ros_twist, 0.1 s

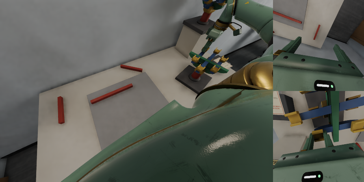R 312 -717 210, -1 0 -100, -16 99 0, 31. L 471 249 440, 0 0 -100, 0 100 0, 110. Base. Head -34 59. Camera 118 -39 573, 43 -29 -85, -57 -82 0

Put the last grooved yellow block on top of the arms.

right_twist: {linear: {x: 0.000, y: 0.004, z: -0.026}, angular: {x: 0.00, y: 0.00, z: 0.00}}
right_gripper: {position: 0.000}
left_twist: {linear: {x: 0.000, y: 0.000, z: 0.000}, angular: {x: 0.00, y: 0.00, z: 0.00}}
left_gripper: {position: 0.110}
cmd_vel: {linear: {x: 0.000, y: 0.000}, angular: {z: 0.00}}
head: {pan: 0.00, tilt: 0.00}
